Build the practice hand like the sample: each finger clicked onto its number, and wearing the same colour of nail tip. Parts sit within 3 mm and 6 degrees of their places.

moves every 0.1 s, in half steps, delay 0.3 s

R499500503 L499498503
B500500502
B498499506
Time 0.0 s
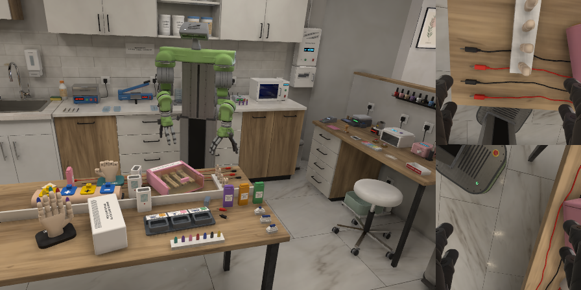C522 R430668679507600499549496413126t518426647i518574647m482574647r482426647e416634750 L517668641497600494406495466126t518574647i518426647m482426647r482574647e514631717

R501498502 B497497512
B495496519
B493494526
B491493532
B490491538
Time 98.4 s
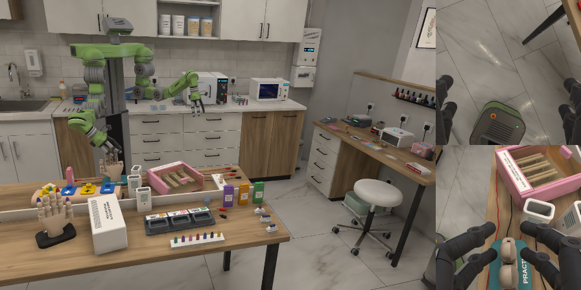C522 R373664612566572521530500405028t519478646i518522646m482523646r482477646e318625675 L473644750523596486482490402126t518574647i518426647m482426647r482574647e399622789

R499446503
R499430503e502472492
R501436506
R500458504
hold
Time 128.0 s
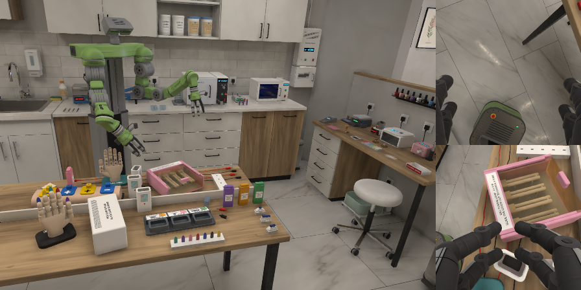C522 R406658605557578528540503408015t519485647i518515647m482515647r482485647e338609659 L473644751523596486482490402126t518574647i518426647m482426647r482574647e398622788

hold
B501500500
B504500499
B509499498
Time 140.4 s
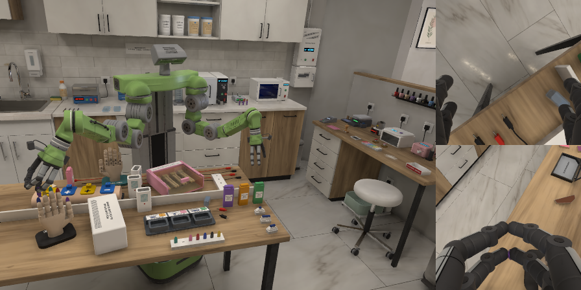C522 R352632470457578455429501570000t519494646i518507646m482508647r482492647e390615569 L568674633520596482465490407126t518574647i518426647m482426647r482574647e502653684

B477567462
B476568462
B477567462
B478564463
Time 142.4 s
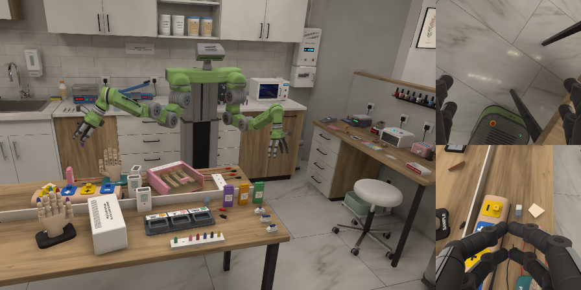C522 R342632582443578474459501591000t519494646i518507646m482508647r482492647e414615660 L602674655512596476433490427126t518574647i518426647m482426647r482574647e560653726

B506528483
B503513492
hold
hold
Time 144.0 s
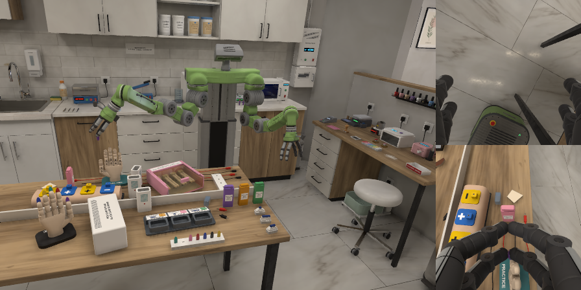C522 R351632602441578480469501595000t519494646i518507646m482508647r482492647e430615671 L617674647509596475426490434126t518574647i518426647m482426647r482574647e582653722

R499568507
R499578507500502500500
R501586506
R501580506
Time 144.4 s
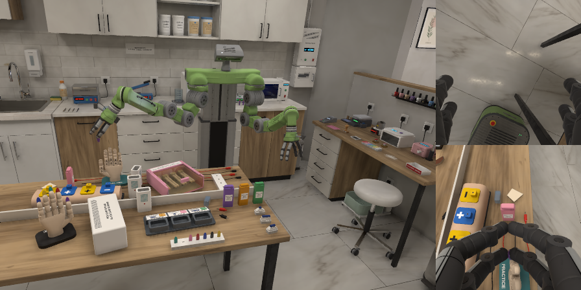C522 R351636602441578480469501595000t519494646i518507646m482508647r482492647e430619671 L617674647509596475426490434126t518574647i518426647m482426647r482574647e582652722

R503568505
R502550504499500503500
R501534502
R501524502
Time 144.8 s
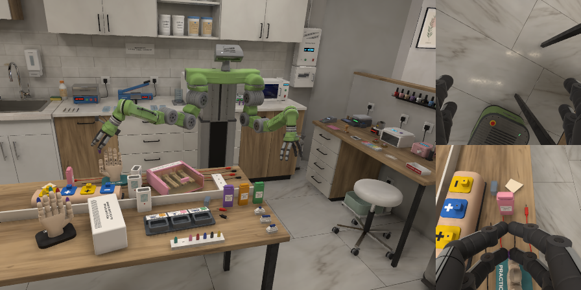C522 R351653602441578480470501595000t519494646i518507646m482508647r482492647e431629674 L617674647509596475426490434126t518574647i518426647m482426647r482574647e582652722

R502510504
Re497510495
hold
hold
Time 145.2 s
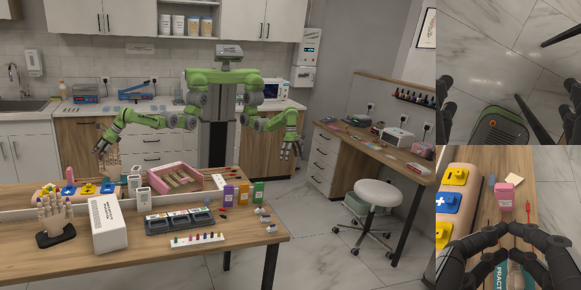C522 R350662603440577480470501595000t519494646i518507646m482508647r482492647e432635675 L617674647509596475426490434126t518574647i518426647m482426647r482574647e582652722

R501498502
hold
R498498505
R498498508
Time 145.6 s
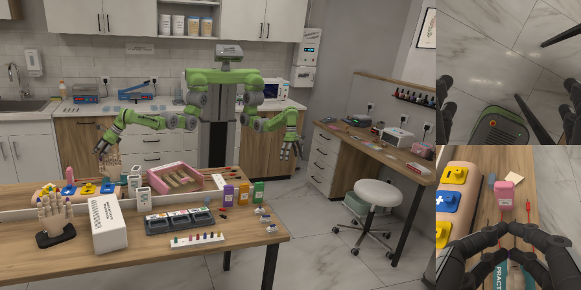C522 R351663603440577480470501595000t519494646i518507646m482508647r482492647e432636675 L617674647509596475426490434126t518574647i518426647m482426647r482574647e582652722

R499500507
R502502504
R502504504
R502504504
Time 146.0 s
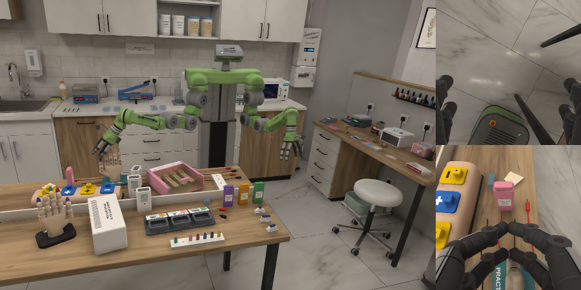C522 R350663603440577480470501595000t519494646i518507646m482508647r482492647e432636675 L617674647509596475426490434126t518574647i518426647m482426647r482574647e582652722

R502504504
R501502502
R501502502
hold
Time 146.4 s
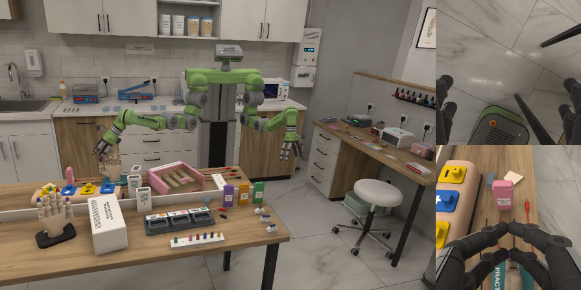C522 R350664603440577480470501595000t519494646i518507646m482508647r482492647e432637675 L617674647509596475426490434126t518574647i518426647m482426647r482574647e582652722

hold
hold
hold
hold
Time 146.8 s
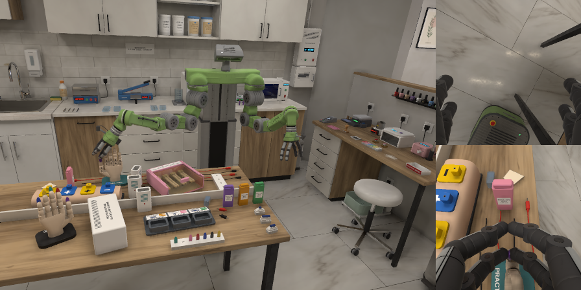C522 R350665603440577480470501595000t519494646i518507646m482508647r482492647e432637675 L617674647509596475426490434126t518574647i518426647m482426647r482574647e582652722

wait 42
R502498504
R502500504
hold
hold
hold
hold
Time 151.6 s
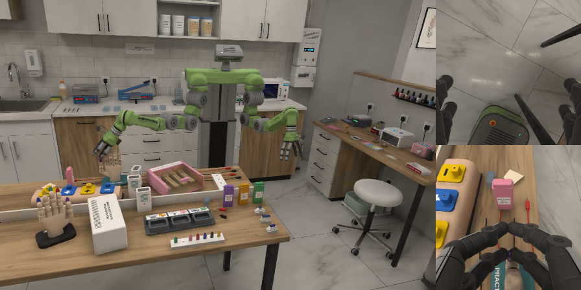C522 R350665603440577480470501595000t519494646i518507646m482508647r482492647e432637675 L617674647509596475426490434126t518574647i518426647m482426647r482574647e582652722

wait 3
Rm500495498r500505498
Rt500499500i500500499m500498498r500502498
Rt500495500i500505500m500503499r500497499
Rt500492501i500508501m500507500r500493500
Rm500507501r500493501
hold
Ri500502500r500498500
hold
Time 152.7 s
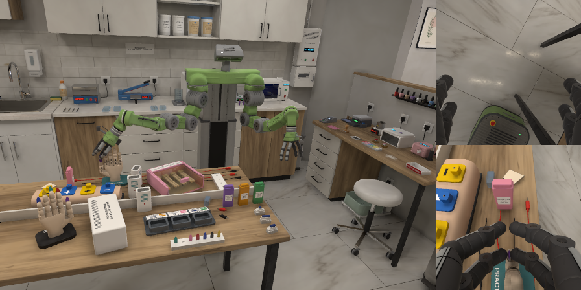C522 R350665603440577480470501595006t519489646i518511646m482511646r482490646e432637675 L617674647509596475426490434126t518574647i518426647m482426647r482574647e582652722

hold
R501474502
R504446503500498500500
R515416499500486500500
R532406496500472500500
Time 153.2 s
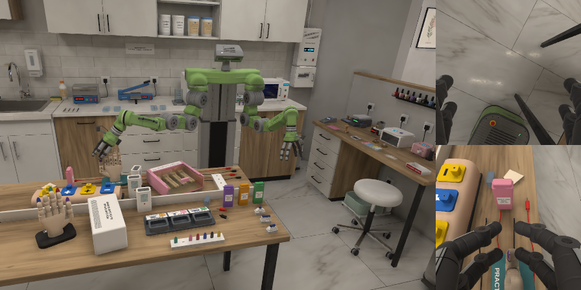C522 R350665603440577480470501595014t519485647i518515646m482515647r482485646e432637675 L617674647509596475426490434126t518574647i518426647m482426647r482574647e582652722

R553426489499448498500
R571460484501428497500
R581488481501418497500
R582498480499416498500
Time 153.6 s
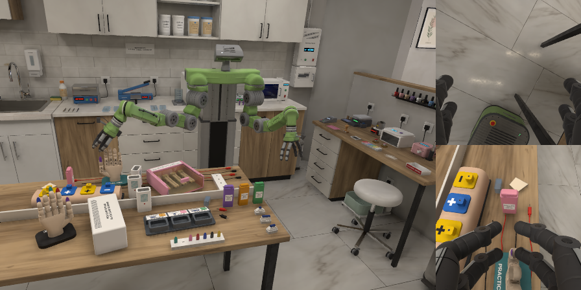C522 R353651602442577475461501592014t519485647i518515646m482515647r482485646e433631676 L617674647509596475426490434126t518574647i518426647m482426647r482574647e582652722

R582512480499414498500
R584518479501414497500
R584528479501416497500
R583532477500414496500
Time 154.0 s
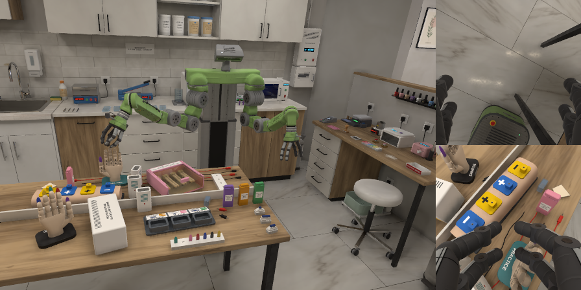C522 R369646597463578449419501559014t519485647i518515646m482515647r482485646e435634682 L617674647509596475426490434126t518574647i518426647m482426647r482574647e582652722

R582536478500414496500
R582538478498414496500
R582538478499416498500
R582536478501416497500
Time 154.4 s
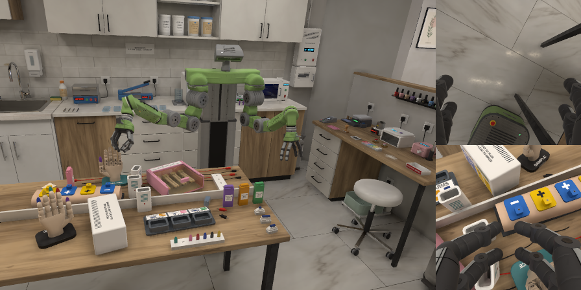C522 R387651592499578438400502504014t519485647i518515646m482515647r482485646e433635684 L617674647509596475426490434126t518574647i518426647m482426647r482574647e582652722

R575532479501424497500
R564528483499436498500
R549520489499450498500
R534512495499466498500
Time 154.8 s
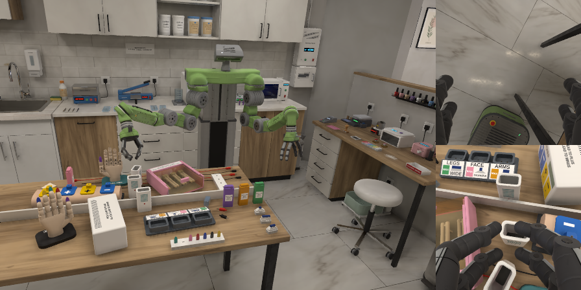C522 R404659587535578449416503447014t519485647i518515646m482515647r482485646e430631677 L617674647509596475426490434126t518574647i518426647m482426647r482574647e582652722

R520504498500482500500
R508500502
hold
Re494528494
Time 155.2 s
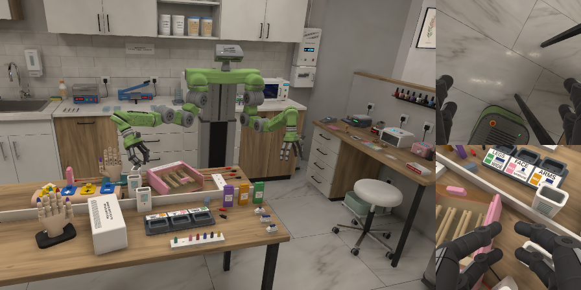C522 R415664584553577465441503419014t519485647i518515646m482515647r482485646e428625668 L617674646509596475426490434126t518574647i518426647m482426647r482574647e582652722

hold
Re494524494
hold
hold
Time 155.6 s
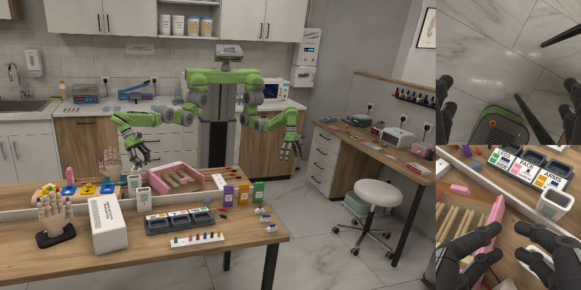C522 R416664584553578467443503418014t519485647i518515646m482515647r482485646e428625668 L617674647509596475426490434126t518574647i518426647m482426647r482574647e582652722

hold
B500496504
B500490511
B501482519
B502475526
B503467534
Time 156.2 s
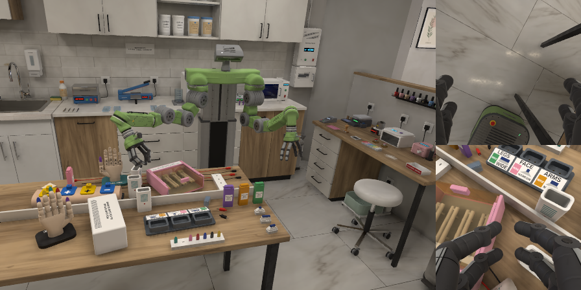C522 R416664584553578467443503418014t519485647i518515646m482515647r482485646e428625667 L617674647509596475426490434126t518574647i518426647m482426647r482574647e582652722

B503460541
B503454548
B504450553
B505446558
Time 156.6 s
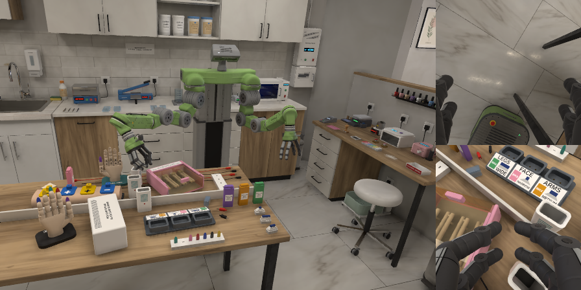C522 R420664575555578470449503414014t519485647i518515646m482515647r482485646e425625658 L616674651511596475431489429126t518574647i518426647m482426647r482574647e575652724

Re499514494 B506442562
B506438565
B506436567
B506435569
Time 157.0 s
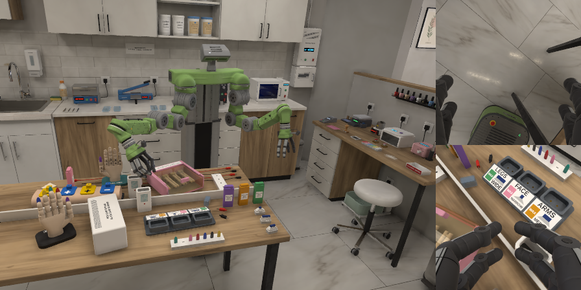C522 R429664555559578479463503407014t519485647i518515646m482515647r482485646e422625639 L612674660514596477442490419126t518574647i518426647m482426647r482574647e561652726

B507434570
B507434569
B507436567
B506439565
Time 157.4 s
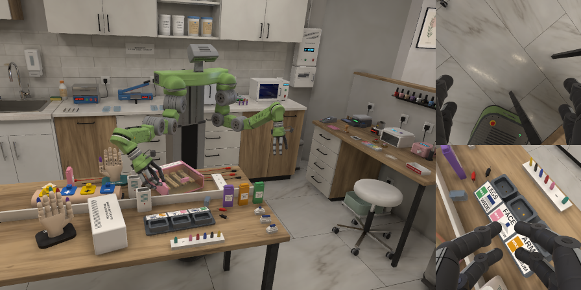C522 R445664533562578491481504402014t519485647i518515646m482515647r482485646e423626613 L605674671519596480459490410126t518574647i518426647m482426647r482574647e542652726

B505442562
B505446557
B504451552
Re501514493 B504456546
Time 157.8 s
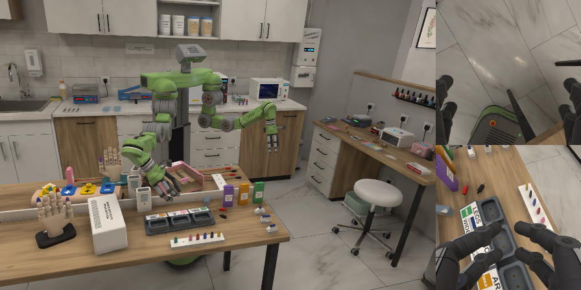C522 R466664513563578503500504400014t519485647i518515646m482515647r482485646e428626588 L596674679522596485477490403126t518574647i518426647m482426647r482574647e524652721

Re501514493 B503462540
B502469533
B501476526
B501483518
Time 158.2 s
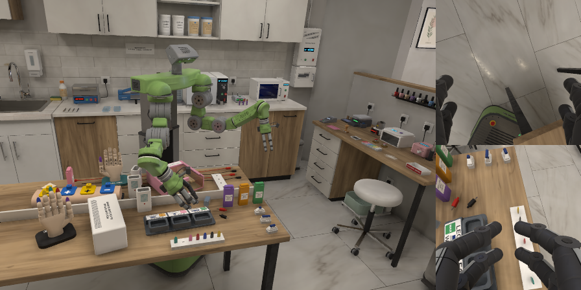C522 R485664501562578513516504401014t519485647i518515646m482515647r482485646e436626569 L587674685524596488492490401126t518574647i518426647m482426647r482574647e510652716

B501491509
hold
hold
hold
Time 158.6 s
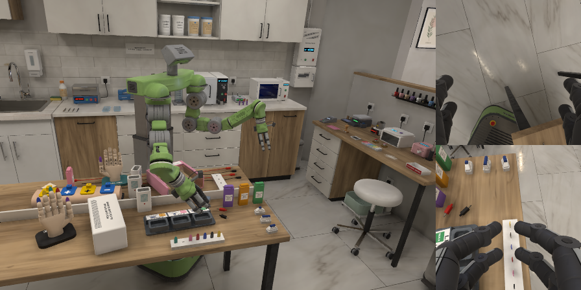C522 R495664496560578518524504403014t519485647i518515646m482515647r482485646e441626560 L583674688525596490500490401126t518574647i518426647m482426647r482574647e503652712

hold
hold
hold
hold
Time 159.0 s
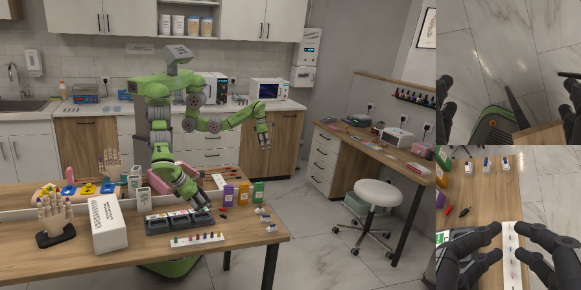C522 R496664496560578518524503403014t519485647i518515646m482515647r482485646e442626560 L583674688525596490500490401126t518574647i518426647m482426647r482574647e503652712

hold
hold
R500522504
R505550504
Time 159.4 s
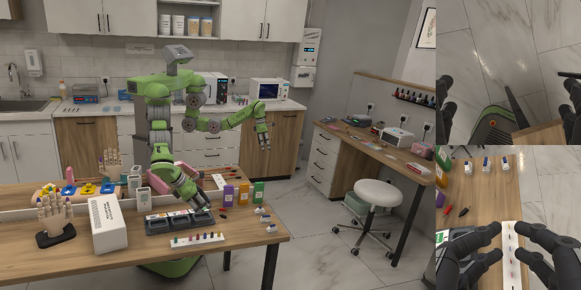C522 R496664496560578518524504403014t519485647i518515646m482515647r482485646e441626560 L583674688525596490500490401126t518574647i518426647m482426647r482574647e503652712

R512578509500498500500
R519590510500496500500
R517596511
R511590508
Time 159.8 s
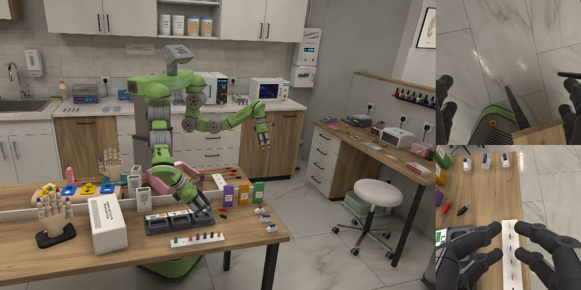C522 R496669496560578518524504403014t519485647i518515646m482515647r482485646e442629560 L583674688525596490500490401126t518574647i518426647m482426647r482574647e503652712

R504570507
R500546504
R499522503
hold
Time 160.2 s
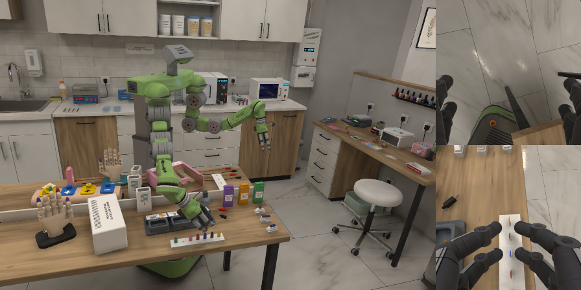C522 R500688497560578519526504404014t519485647i518515646m482515647r482485646e443639560 L583674688525596490500490401126t518574647i518426647m482426647r482574647e503652712

hold
Rt500503500i500498500m500497500r500502500
Rt500505500i500495500m500494500r500505500
Rt500505500
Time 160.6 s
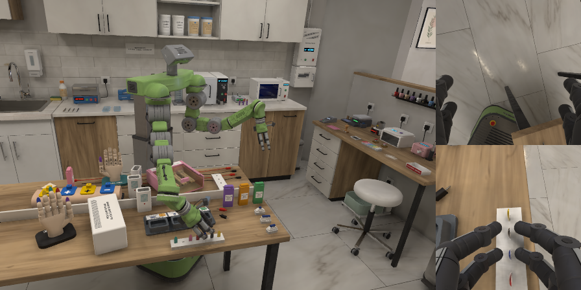C522 R500695497560578519526504403014t519485647i518515646m482515647r482485646e443642561 L583674688525596490500490401126t518574647i518426647m482426647r482574647e503652712

Rt500505500i500495500m500494500r500505500
Rt500505500i500495500m500494500r500505500
Rt500505500i500495500m500494500r500505500
Ri500495500m500498499r500501500
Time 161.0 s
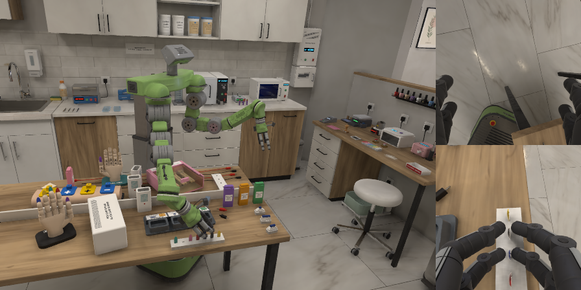C522 R500695497560578519526504403005t519490647i518511647m482510647r482489646e443642561 L583674688525596490500490401126t518574647i518426647m482426647r482574647e503652712

Rt500503498i500496498m500494497r500505498
Ri500496497r500505497
Rm500494497
hold
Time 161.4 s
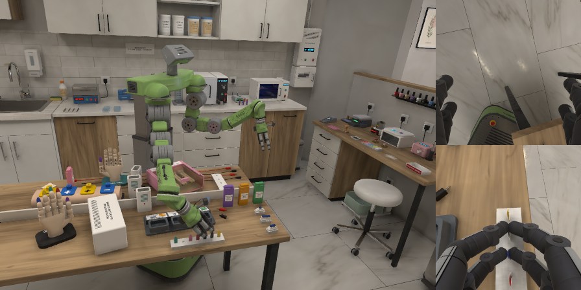C522 R500695497560578519526504403000t519494647i518507647m482507647r482491647e443642561 L583674688525596490500490401126t518574647i518426647m482426647r482574647e503652712

R497494504r500505498
R497474504
R496448502500502500500
R486420499500516500500
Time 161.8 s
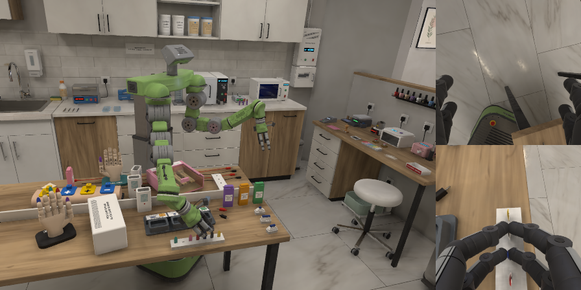C522 R500695497560578519526504403000t519494646i518507646m482506647r482491646e443642561 L583674688525596490500490401126t518574647i518426647m482426647r482574647e503652712

R473406497500534500500
R455414493498556501500
R444430490498572501500
R438442486500580500500e474534569
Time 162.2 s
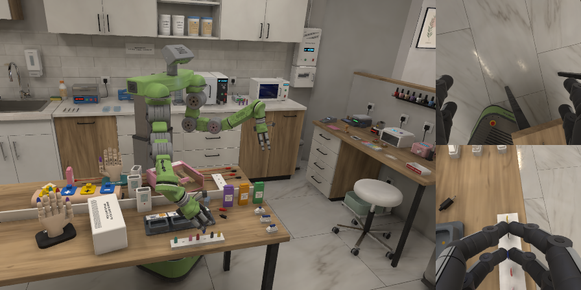C522 R498683497561578514518504402000t519494646i518507646m482506647r482491646e443639562 L583674688525596490500490401126t518574647i518426647m482426647r482574647e503652712

R438442486500582500500e482528562
R439444485500582500500e489520554 Le502500499
R439444485498582501500
R439446485498582501500
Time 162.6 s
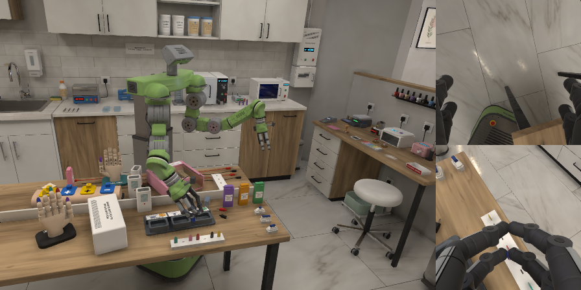C522 R487669493560578482468503405000t519494646i518507646m482506647r482491646e436643575 L583674688525596490500490401126t518574647i518426647m482426647r482574647e503652712

R439444485498582501500
R439444485500582500500
R441446484501584502500
R441446484499584503500
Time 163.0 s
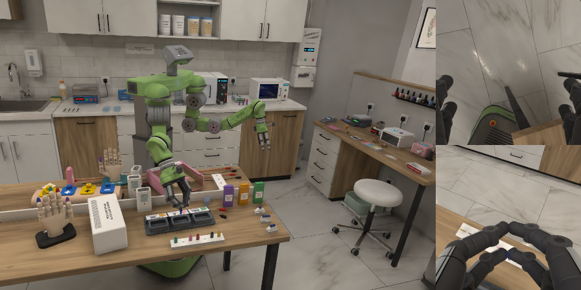C522 R473658489539578451421502439000t519494646i518507646m482506647r482491646e435645585 L583674688525596490500490401126t518574647i518426647m482426647r482574647e503652712

R442446486499582503500
R446450489499574503500
R454456491499564503500
R465468494499550503500
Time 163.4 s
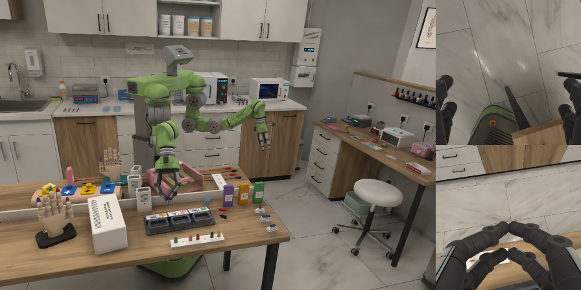C522 R460647485506578438400502493000t519494646i518507646m482506647r482491646e438640587 L583674688525596490500490401126t518574647i518426647m482426647r482574647e503652712

R475476496499534503500
R486486499500518500500
R495494503500506500500
Rt500502499
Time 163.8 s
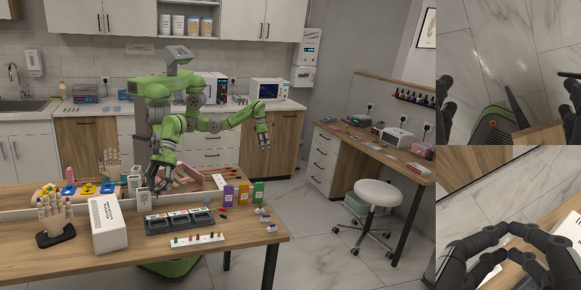C522 R451640483479578441406501535000t519494646i518507646m482506647r482491646e442632583 L583674688525596490500490401126t518574647i518426647m482426647r482574647e503652712

hold
hold
hold
B500505495
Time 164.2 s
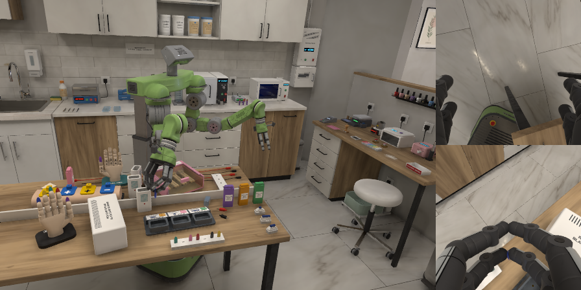C522 R450638482476578442408501539000t519494646i518507646m482506647r482491646e443630581 L583674688525596490500490401126t518574647i518426647m482426647r482574647e503652712

B500513487
B500523476
B500532467
B500540458
B500548450
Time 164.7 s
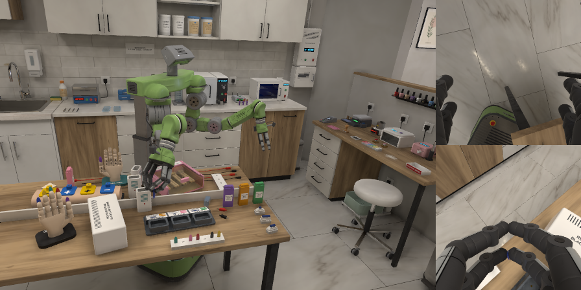C522 R447639483475578442409501540000t519494646i518507646m482506647r482491646e443630583 L583674687525596490499490401126t518574647i518426647m482426647r482574647e504652712

R499498503 B501555442
B501561435
B502566430
B502570427
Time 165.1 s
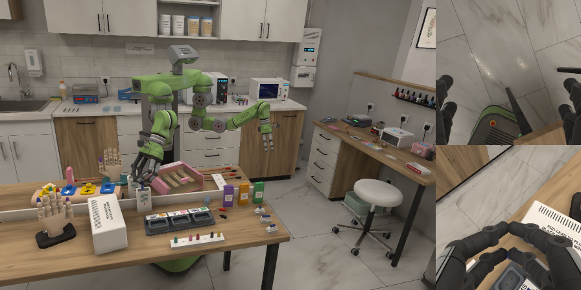C522 R432638497469578445414501550000t519494646i518507646m482506647r482491646e438630596 L590674684524596487487490401126t518574647i518426647m482426647r482574647e514653718

B503572424
B503574423
B503574422
B503572424
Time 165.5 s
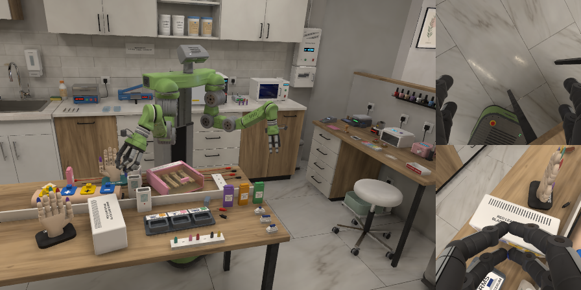C522 R408638523459578452425501566000t519494646i518507646m482506647r482491646e434630619 L600674676521596483468490406126t518574647i518426647m482426647r482574647e532652724

B503569426
B502566430
B501561436
B501555442
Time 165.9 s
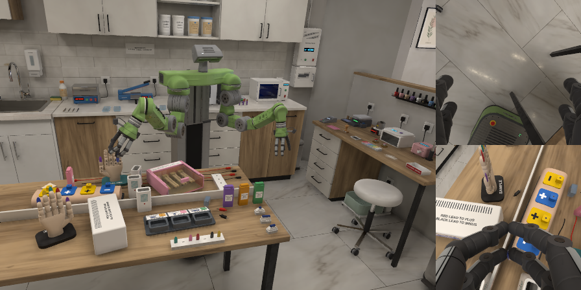C522 R389638558449578462442501581000t519494646i518507646m482506647r482491646e435630646 L610674664516596478448490415126t518574647i518426647m482426647r482574647e554652726

B501548449
B500540458
B500532467
B500523476
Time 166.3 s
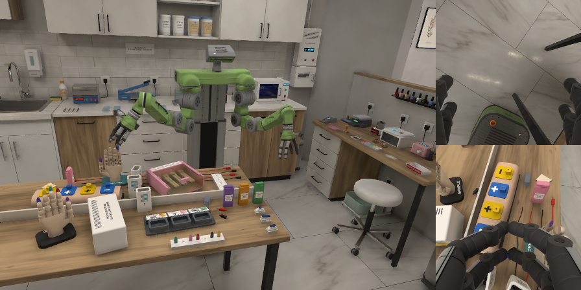C522 R379638591443578473458501591000t519494646i518507646m482506647r482491646e440630668 L616674653512596476433490426126t518574647i518426647m482426647r482574647e572652724

B500513486
B500506494
B501506494
B503510490
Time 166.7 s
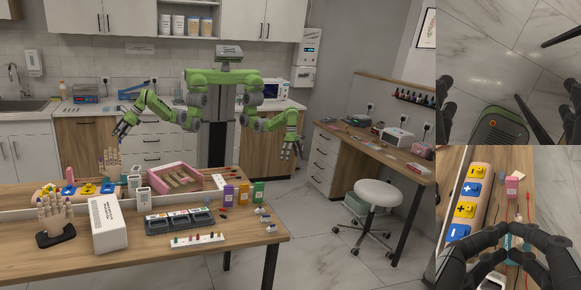C522 R377638609440577479467501595000t519494646i518507646m482506647r482491646e445630679 L618674647509596475426489433126t518574647i518426647m482426647r482574647e582652722

B502509491
hold
hold
hold
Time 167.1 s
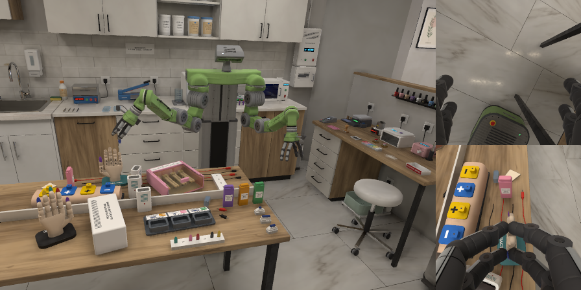C522 R375639612440578480470501595000t519494646i518507646m482506647r482491646e446630681 L617674644509596475425490435126t518574647i518426647m482426647r482574647e584652721

hold
hold
hold
hold
